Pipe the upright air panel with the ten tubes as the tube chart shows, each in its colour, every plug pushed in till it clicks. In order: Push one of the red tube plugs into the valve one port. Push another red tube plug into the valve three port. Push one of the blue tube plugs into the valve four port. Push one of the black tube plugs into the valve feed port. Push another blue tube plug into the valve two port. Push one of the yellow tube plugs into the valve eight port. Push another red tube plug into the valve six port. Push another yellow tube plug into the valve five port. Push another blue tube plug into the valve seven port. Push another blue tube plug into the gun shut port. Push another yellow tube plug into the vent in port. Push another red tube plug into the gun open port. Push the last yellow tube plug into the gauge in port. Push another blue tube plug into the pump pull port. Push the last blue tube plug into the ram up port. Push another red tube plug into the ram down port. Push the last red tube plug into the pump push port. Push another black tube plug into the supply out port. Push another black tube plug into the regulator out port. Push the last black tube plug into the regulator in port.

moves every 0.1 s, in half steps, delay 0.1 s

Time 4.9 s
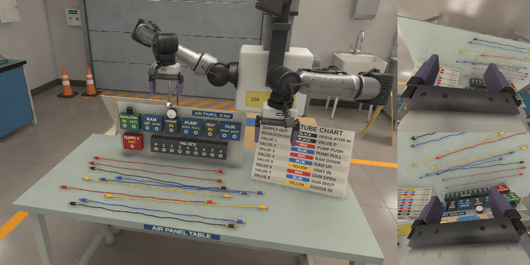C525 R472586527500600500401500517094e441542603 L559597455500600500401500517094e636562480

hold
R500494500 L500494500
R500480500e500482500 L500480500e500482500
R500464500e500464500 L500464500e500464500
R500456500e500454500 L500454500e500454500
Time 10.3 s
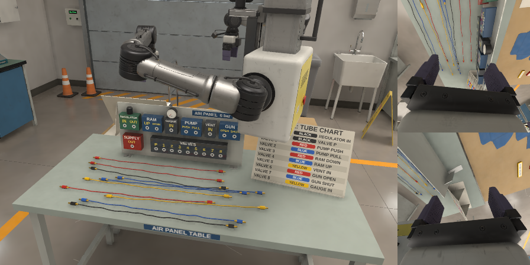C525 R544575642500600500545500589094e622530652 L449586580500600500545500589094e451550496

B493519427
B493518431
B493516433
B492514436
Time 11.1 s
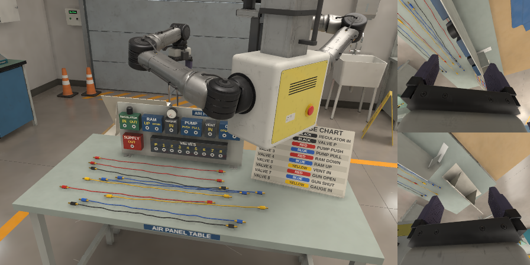C525 R593575628500600500576500564094e669530605 L481586608500600500576500564094e450550531

B494506454
B495506457
B495505461
B496503465
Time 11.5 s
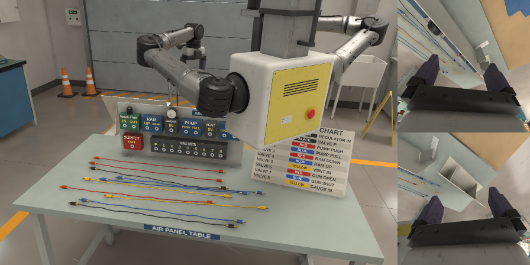C525 R610575620500600500585500553094e682530586 L496586615500600500585500553094e455550544

B497503470
B497503474
R498500500 B497502478
B498501482
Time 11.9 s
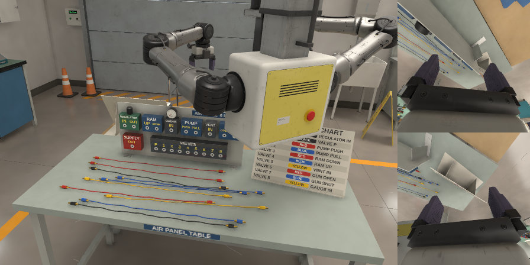C525 R621575613500600500589500545094e691530570 L508586620500600500589500545094e460550554

B499501487
B500501492
hold
hold
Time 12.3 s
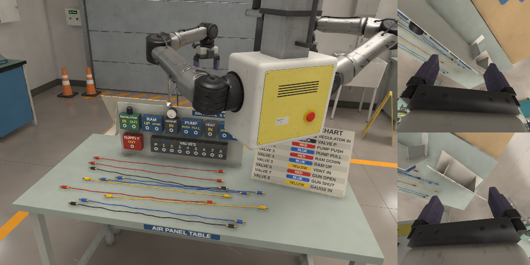C525 R624575611500600500591500542094e693530567 L511586621500600500591500542094e462550556

hold
hold
L494506488502504500460
L488514473504508501460
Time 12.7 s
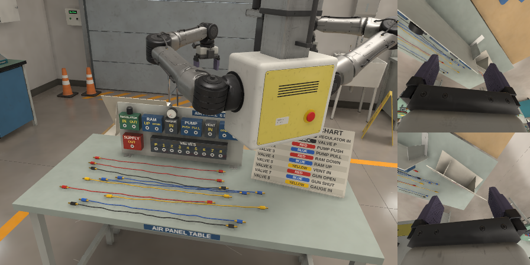C525 R624575611500600500590500543094e693530567 L511586621500600500591500542094e462550556

L478524454505514503460
L471532438509520504500
L463540426512524503460
L461542419512526503460
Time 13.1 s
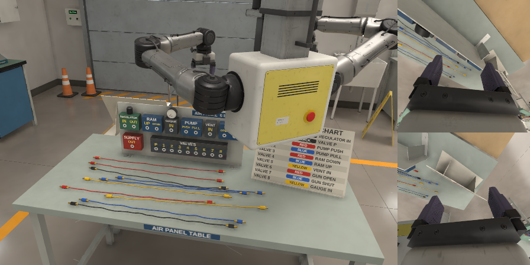C525 R624575611500600500591500543094e693530567 L505592610498600507595500531076e452552550

L461542418512528503460
L461544418512528503463e433520424
L461544418512528503500
L461542418514528501500
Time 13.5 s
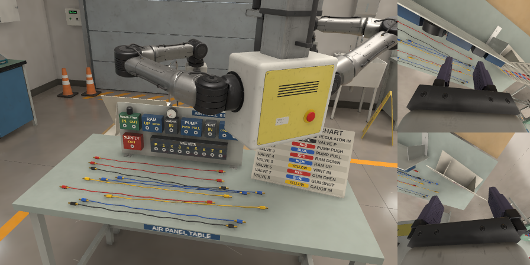C525 R624575611500600500591500543094e693530567 L496602590499598518600500508036e433559530

L464540422513528499500
L467538427510524500500
L473532439508520500500
L478524452506516499500
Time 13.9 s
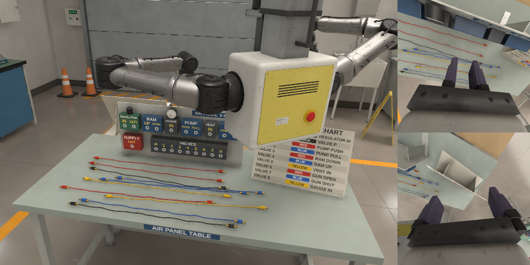C525 R624575611500600500591500543094e693530567 L489610575502597526600500491026e424564516

L483518465504510499500
L489512477502506498500
L495506487
L499502496500502500500
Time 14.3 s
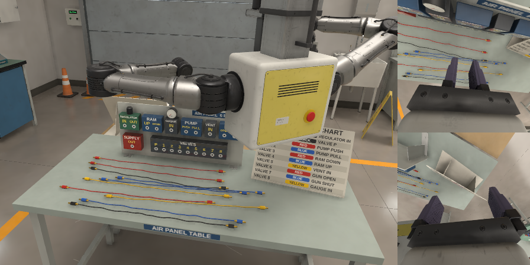C525 R624575611500600500591500543094e693530567 L486613568505596529599500484026e420568504

hold
hold
L508514500500506502500
L516530500498516502500
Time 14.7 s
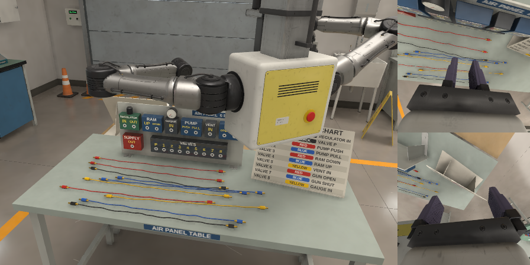C525 R624575611500600500591500543094e693530567 L486613568505596529598500483026e420568503

L525546497496526501500
L531556497496532501500e507524524
L533562497496534501500e510522529
L533562497496534501500e513526532
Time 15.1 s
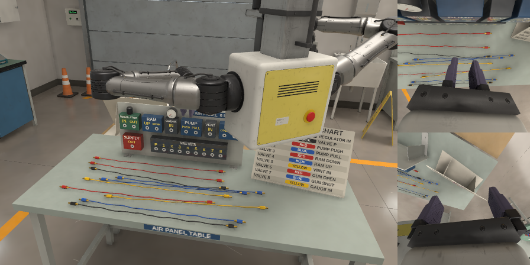C525 R624575611500600500591500543094e693530567 L492624568510597524593500463026e421572508

L533558497495536503500
L534558495495536503500
L531556497495536503500
L530556496497536503500
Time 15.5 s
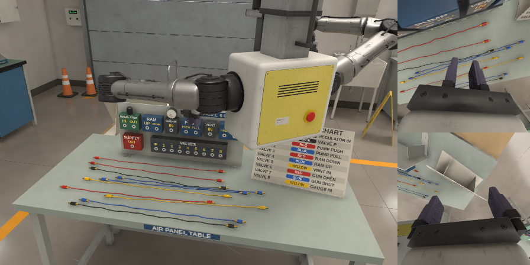C525 R624575611500600500591500543094e693530567 L499637567513598518580500440026e424578515

L530556496497534503500
L531556497497534503500
L531556497495536503500
L530554496497536503500
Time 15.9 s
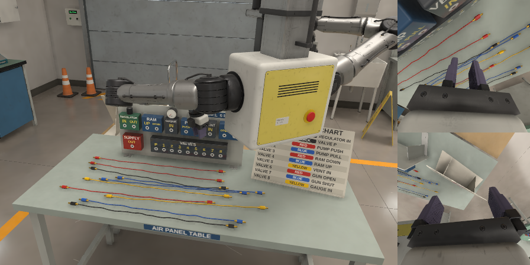C525 R624575611500600500591500543094e693530567 L506649566515598511561500421026e429585522

L530556496497536503500
L530556496497534503500e529520537
L531556499499534506500e532522540
L531554501499536506500
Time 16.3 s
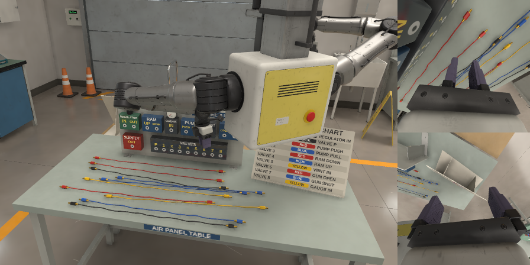C525 R624575611500600500591500543094e693530567 L513663566513599505534500406026e436592532

L531556501499536506500
L532558503499536504500
L534558505499536504500
L533558507501534504500
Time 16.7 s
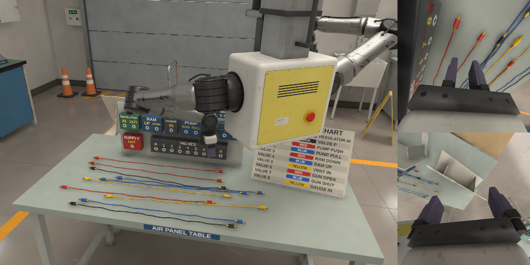C525 R624575611500600500591500543094e693530567 L520676566511599500507499400026e445599539

L530554511501530504500
L528548510499528504500
L522536511501522504500
L515524507502514502500
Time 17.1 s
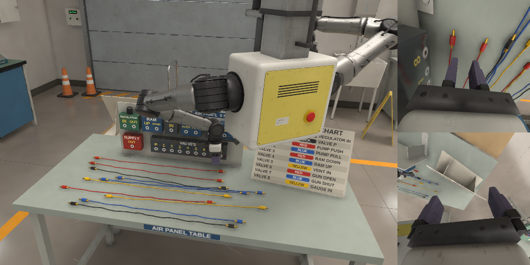C525 R624575611500600500591500543094e693530567 L526686568508600499488500401026e452603544

L507512504
L502504500500502500500
hold
hold
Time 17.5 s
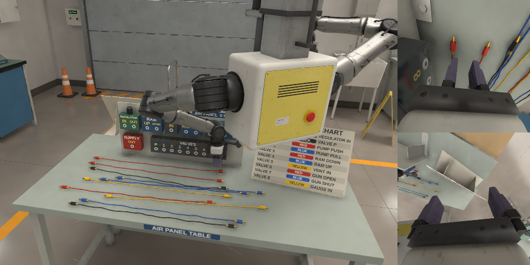C525 R624575611500600500591500543094e693530567 L527688569507600499483500401026e455605546

L499508506500498500533
L497518512
L497526512e511508505
L498532510
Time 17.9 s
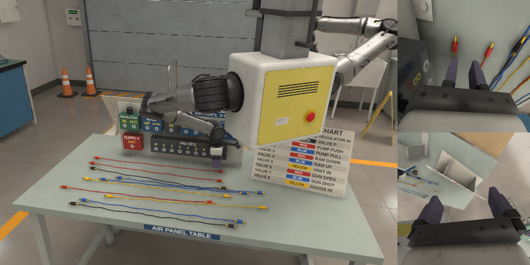C525 R624575611500600500591500543094e693530567 L527691571507600499484500401026e456606546

L499534506
L500534502
L500532502
L500530502
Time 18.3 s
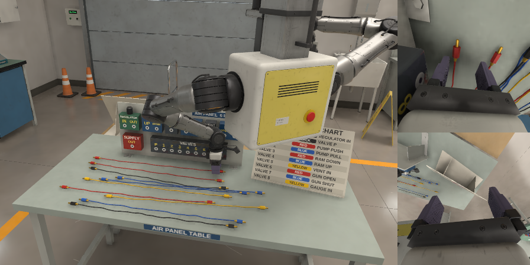C525 R624575611500600500591500543094e693530567 L527699572507600499484500401059e459610546

L500524500
L500516500
L500512500
L500510500
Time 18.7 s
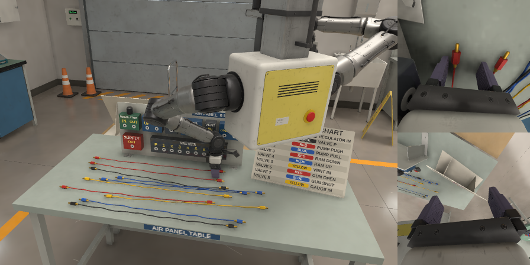C525 R624575611500600500591500543094e693530567 L527703572507600499484500401058e460613546

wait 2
L500506498
L500504498500500500460
L500504498500500500460
L500504498500500498460
hold
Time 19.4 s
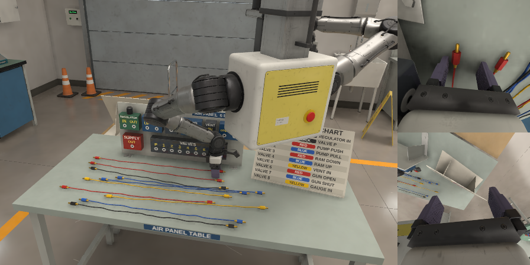C525 R624575611500600500591500543094e693530567 L527703572506600499484500401058e460613546

L500504500500500500460
L500504502500500500460
L500504498500500500463
hold
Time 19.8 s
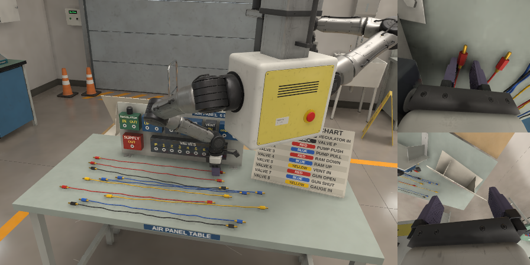C525 R624575612500600500591500543094e693530567 L527703572506600499484500401024e460613546

hold
hold
hold
hold
L498486500500496500500
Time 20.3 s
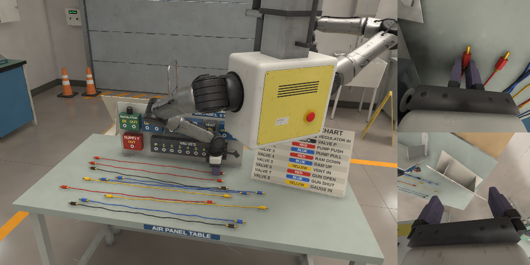C525 R624575611500600500591500543094e693530567 L527703572506600499484500401013e460613546

L492468498500490500500
L477456491500480500500
L461456481500472500500
L448466476500468500500e447476463
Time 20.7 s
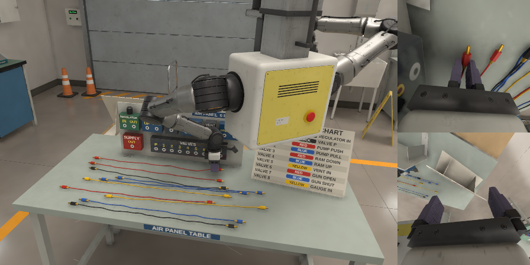C525 R624575611500600500591500543094e693530567 L523696570506600500495500400013e456610544

L440480474500464500500e446480457
L437490478500464500500
L436494482500464500500
L435494489500464500500
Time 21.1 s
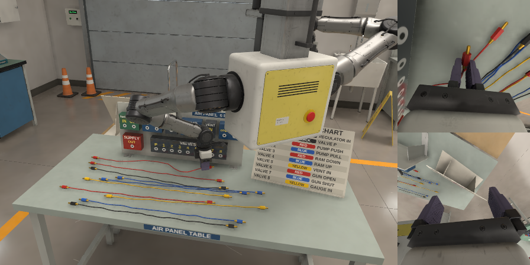C525 R624575611500600500591500543094e693530567 L510692565506600502521500402013e444606535

L435494496500464500500
L434492500500464500500
L436490504500464500500
L435490506500464500500
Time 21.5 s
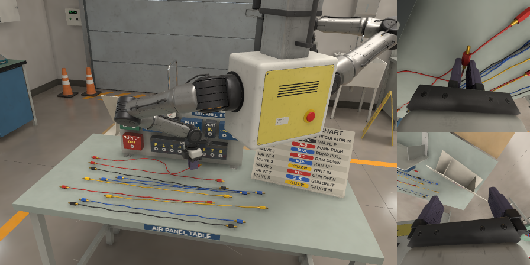C525 R624575611500600500591500543094e693530567 L496690565505600503547500412013e436604524

L436490510500464500500
L436490512500462500500
L436488512500464500500
L436488512500464500500e483480476
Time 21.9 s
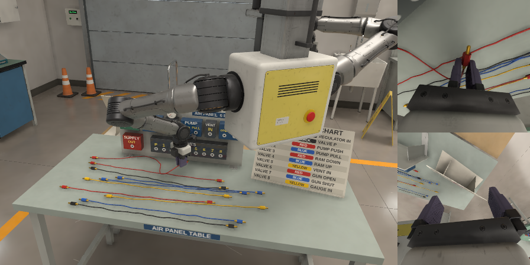C525 R624575611500600500591500543094e693530567 L482688567505600505570500428013e430601516

L435488516500464500500
L433490518500464502500
L433490518500464502500
L438492521500464500500
